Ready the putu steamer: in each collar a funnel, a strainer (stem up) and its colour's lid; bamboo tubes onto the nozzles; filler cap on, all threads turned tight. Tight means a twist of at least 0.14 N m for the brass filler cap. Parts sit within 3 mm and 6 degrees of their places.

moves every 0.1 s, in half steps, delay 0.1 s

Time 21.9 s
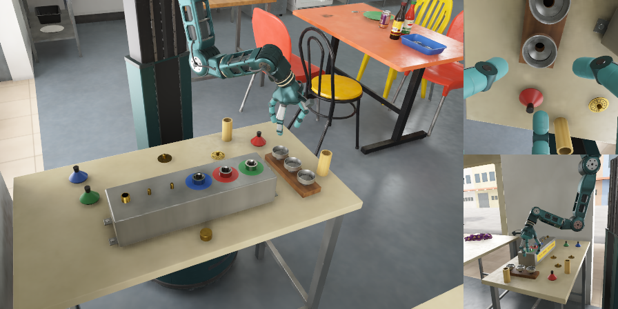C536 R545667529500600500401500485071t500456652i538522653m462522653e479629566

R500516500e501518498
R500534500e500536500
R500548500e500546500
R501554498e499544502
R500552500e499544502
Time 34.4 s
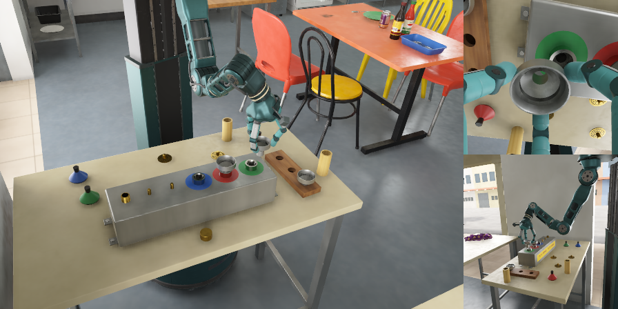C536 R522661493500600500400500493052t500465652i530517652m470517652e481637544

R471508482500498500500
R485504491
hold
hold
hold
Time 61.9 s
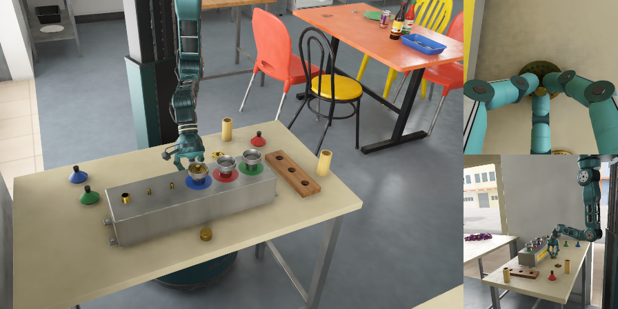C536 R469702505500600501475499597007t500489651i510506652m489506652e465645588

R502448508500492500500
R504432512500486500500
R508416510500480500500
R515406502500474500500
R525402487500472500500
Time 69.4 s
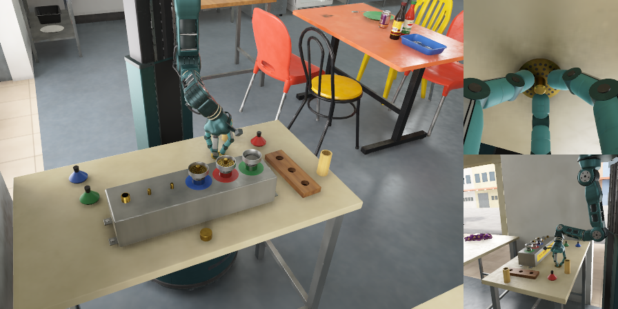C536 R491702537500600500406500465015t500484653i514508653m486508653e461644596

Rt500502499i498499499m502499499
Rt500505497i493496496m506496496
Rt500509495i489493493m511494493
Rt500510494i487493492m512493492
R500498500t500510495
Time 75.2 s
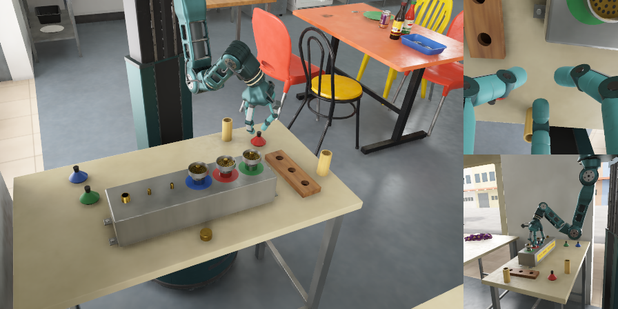C536 R521663519500600500400500498032t500475652i521512652m479512652e475644563

R517558590500494500500
R515552589
R515546589501496498500
R512540583
R511532573
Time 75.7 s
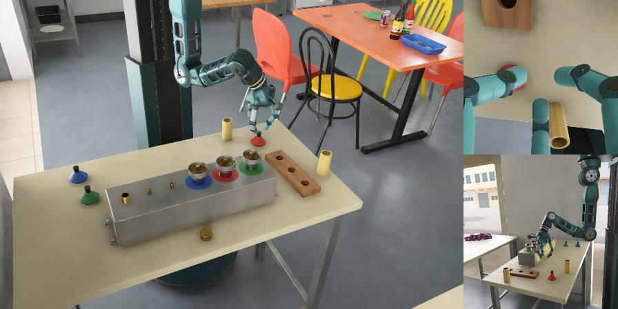C536 R526677541500600500400500493032t500475652i521512652m479512652e462646580

R510524563
R510520553500498500500
R507516542
R504512528
R502506515
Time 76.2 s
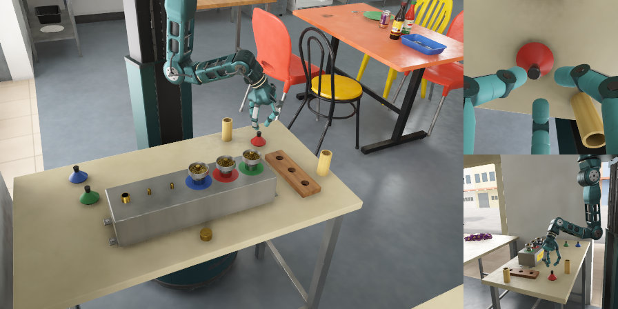C536 R528683557500600499400500492032t500475652i521512652m479512652e454645583

hold
hold
hold
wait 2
R503500499
hold
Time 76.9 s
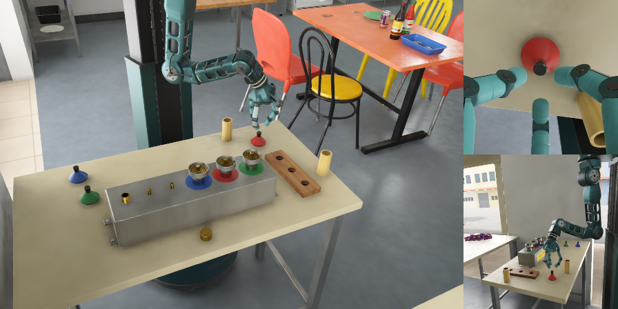C536 R528684559500600500400500492032t500475652i521512652m479512652e453645583

hold
hold
R500512500
R498526499
R497536501
R497538501t500502500i498499500m502499500
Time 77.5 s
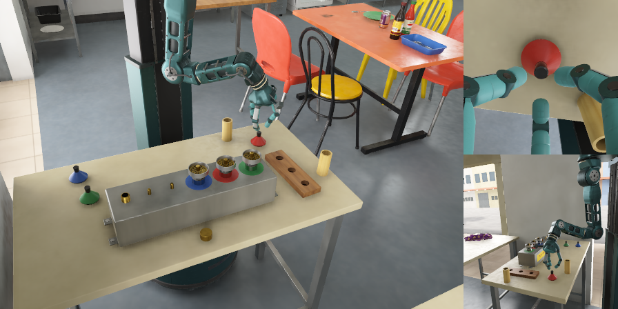C536 R529686559500600500400500492032t500475652i521512652m479512652e453645583

R500536500t500508500i493496500m507496500
R500530500t500511500i490494500m510494500
R500522500t500511500i490494500m510494500
R500516500t500503499i495497498m504497498
R500510500t500506497i491495495m508495495
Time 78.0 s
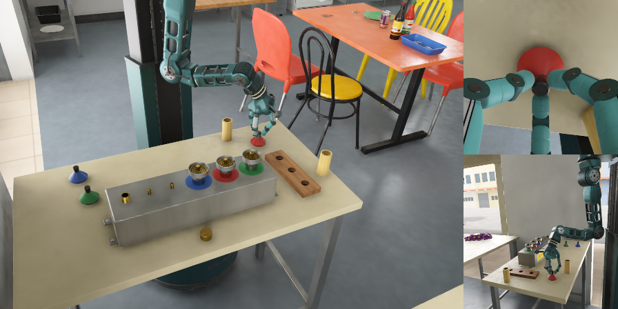C536 R528695559500600500400500492014t500485653i513508653m486508653e451644584

Rt500509494i487492491m513493491
Ri488493493m512493493
hold
Rt500508496
hold
R498496499
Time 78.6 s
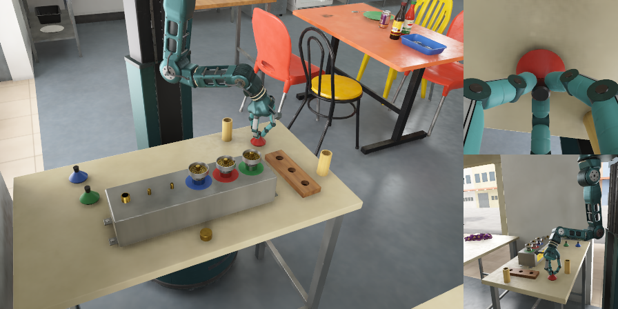C536 R528696559500600500400500492011t500486651i512507651m488507651e451644584

R499482497
R497466493
R491452476501502498500
R484446457500504500500
R474442435500506500500
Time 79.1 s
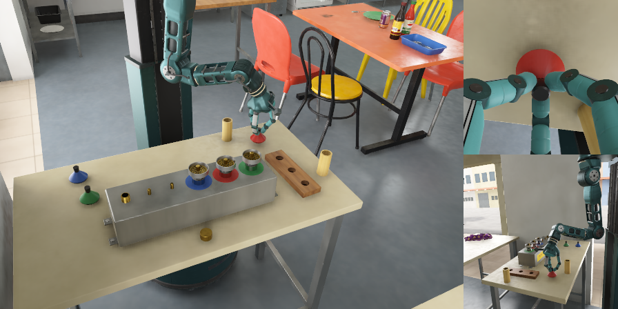C536 R527690557500600500400500492011t500486651i512507651m488507651e452644585

R468444419500508500500
R462446409502510501500
R464448407501512503500
R465446405499514502500
R464444407499516502500
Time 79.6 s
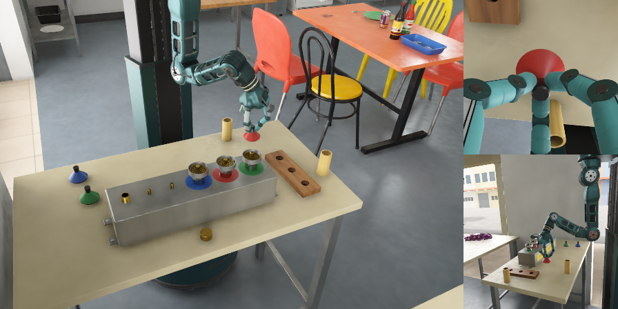C536 R519676537501600501400501500011t500486651i512507651m488507651e462646582

R462440409499520502500
R463438411499524502500
R465436412500524500500
R468438412500526500500
R467450409499524502500
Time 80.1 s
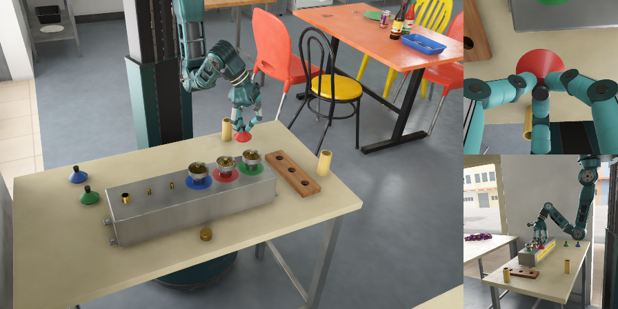C536 R510660514501600500402501518011t500486651i512507651m488507651e471644564

R466466406499520502500
R466484411499512502500
R471496418500508500500
R475504430
R479508442
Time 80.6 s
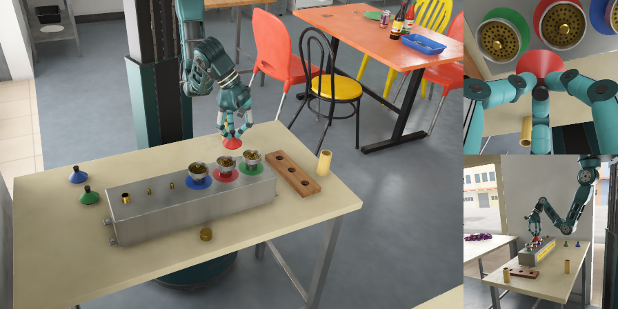C536 R501653491500600501406500533011t500486651i512507651m488507651e473639545

R484510457
R490510470
R493504484
hold
hold
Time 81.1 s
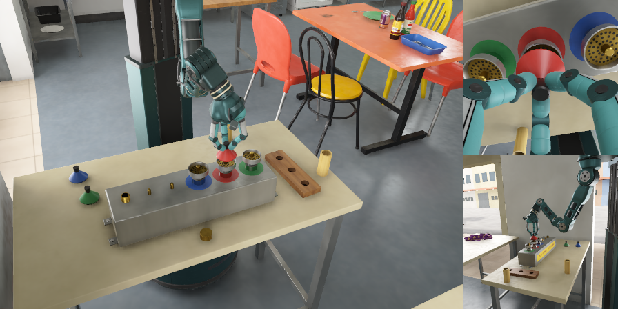C536 R498655481501600501406500533011t500486651i512507651m488507651e472636539

R502500501499500502500
hold
hold
R500508500
R500516500
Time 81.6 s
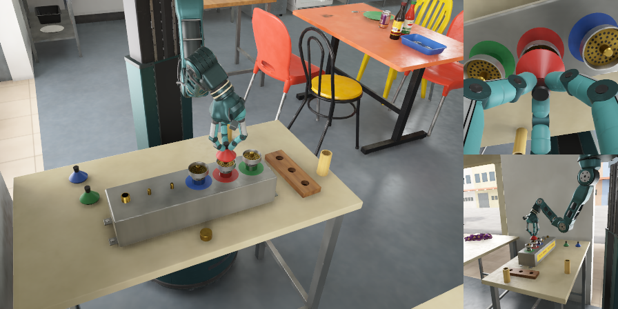C536 R498655481500600500406500533011t500486651i512507651m488507651e472636539

R500522500
R500522500
R500518500
R500514500
hold
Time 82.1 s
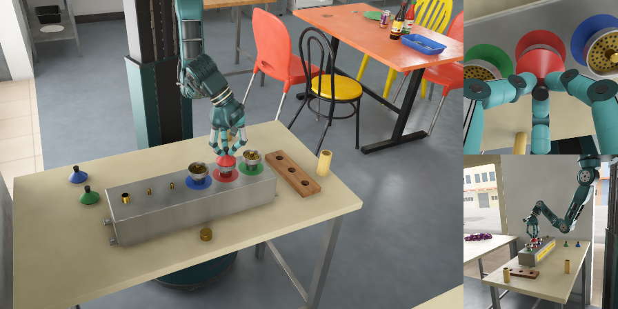C536 R498660481500600500406500533011t500486651i512507651m488507651e471637541

hold
Rt500506497i491495495m508495496
R500502500t500502499i497498499m503498499
Rt500499500i501500500m499500500
Rt500499500i501501500m499501500
Rt500498500i502501500m498501500
R499498502t500498500i502501500m498501500
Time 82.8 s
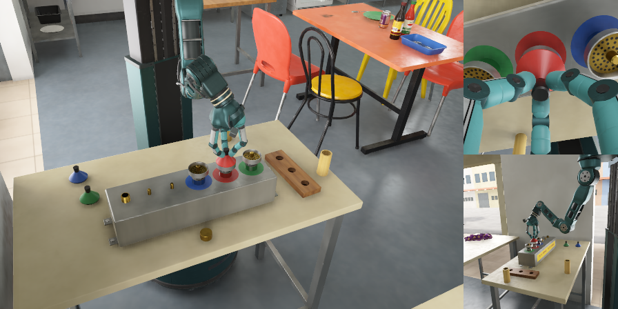C536 R498660480500600500406500533014t500485651i513508652m486508651e471637542

R499482502t500497500i502501500m498501500
R499466502t500498500
R491462499500504500500t500494500i506503500m495503500
R479468499500508500500t500494501m495503501
R460476501500514500500i505503501m495503501
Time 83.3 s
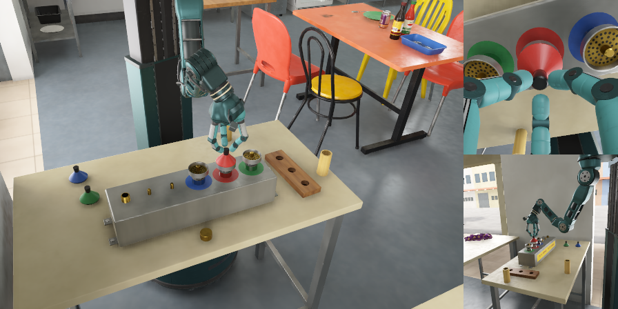C536 R497655481500600500406500534020t500481651i516509652m484509651e471636539

R442480502500520500500t500497501i503502501
R422484504500528500500
R408486504500534500500
R400494506500538500500
R399502508502540501500
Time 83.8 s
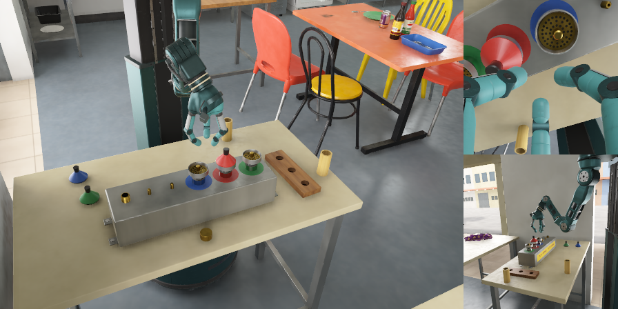C536 R481650481500600500415501552032t500476652i521512652m479512652e465637540

R401516512502540501500
R402528514502540501500
R402540517500540500500
R403546520499540502500
R402552522499540502500
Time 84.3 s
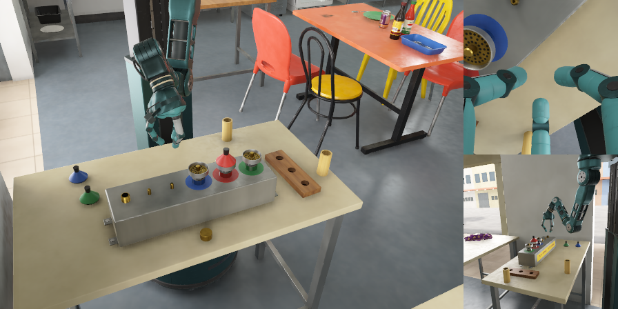C536 R455655484501600500439500579032t500475652i521512653m479512652e457640547

R402554522501540503500
R401556523501540503500
R401554523499540502500
R398548524499540502500
R397544526500540500500
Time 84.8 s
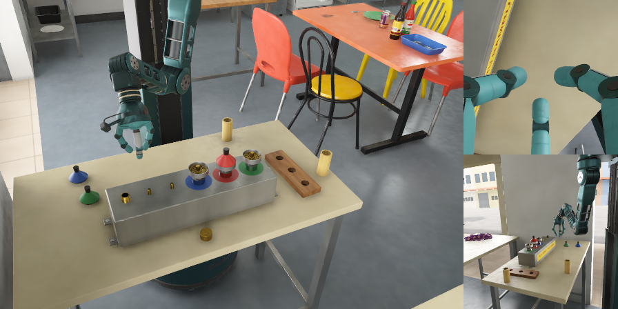C536 R430669490501600500470500595032t500475652i521512653m479512652e453642557

R395540525502540501500
R394536524501540503500
R393530521501538503500
R396528520499538502500
R404522518499536502500
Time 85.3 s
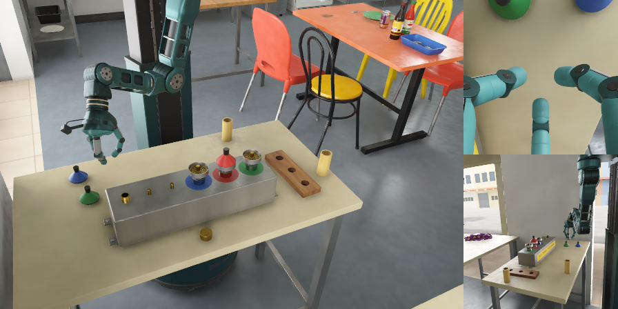C536 R403679497501600501505499600032t500475652i521512653m479512652e447642559

R414518517499532502500
R428512514501526503500
R440510513501522503500
R453508508502516501500
R466506505500512500500
